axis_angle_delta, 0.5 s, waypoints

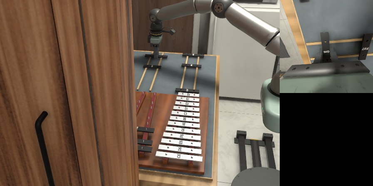R 683 -272 888, 0 0 -100, -3 100 0, 24. Base. Camera 348 1399 1714, 21 -82 -53, -97 -24 -3

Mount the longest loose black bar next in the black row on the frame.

position: 0.0 0.0 1.0; gripper: 2.1
